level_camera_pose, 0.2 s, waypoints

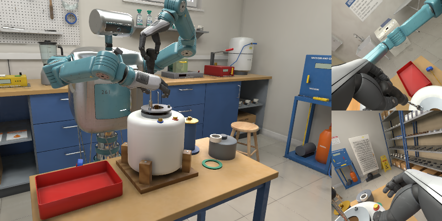R -33 154 835, 20 57 79, 97 0 -24, 46, tips 15 17 124, 22 78 125, 4 77 125. L -60 31 927, 0 100 0, 80 0 60, 23, tips 14 -26 124, 21 -64 126, 4 -63 125. Base. Camera 1243, 1 26 97, 100 -3 0
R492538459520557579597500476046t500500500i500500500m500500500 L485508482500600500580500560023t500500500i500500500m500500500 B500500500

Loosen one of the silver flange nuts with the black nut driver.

L485508482500600500580500560008t503475492i499517494m501508497
